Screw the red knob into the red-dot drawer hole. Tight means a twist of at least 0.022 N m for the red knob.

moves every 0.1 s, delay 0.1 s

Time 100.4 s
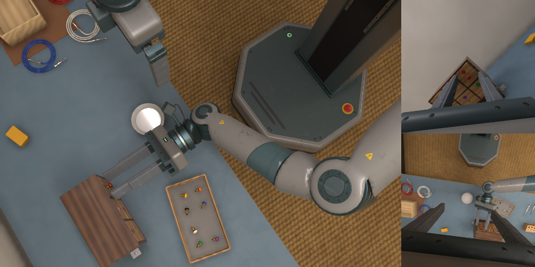C578 R475656319500600500556500417128e460594402 L449720266417500444457563564080e566676263

hold
L504499503
L509499506
L516498511
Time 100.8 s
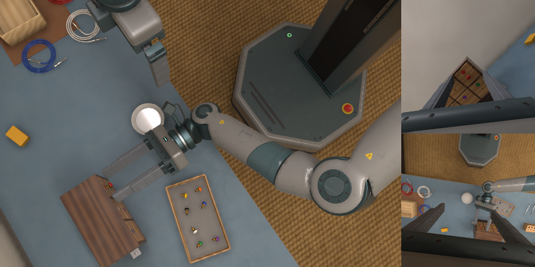C578 R475656319500600500556500417128e459594402 L450720267417500444457563565080e567676263

L523497515
L529495520
L534493523
L535493524e512504494
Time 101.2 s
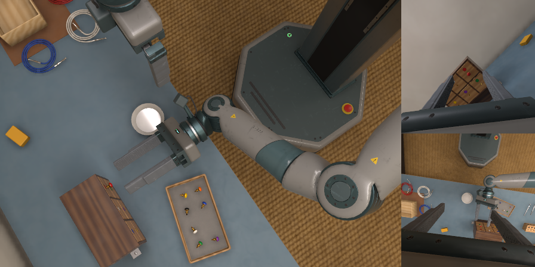C578 R475656319500600500556500417128e459594402 L458719272417500445457563565080e571678261

L532492522e510503495
L526492517e507502497
L519493512
L513495508
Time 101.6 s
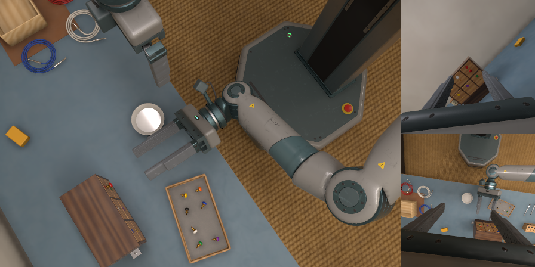C578 R475656319500600500556500417128e459594402 L468717279417500445457563565080e574679259

L507497505
hold
hold
hold
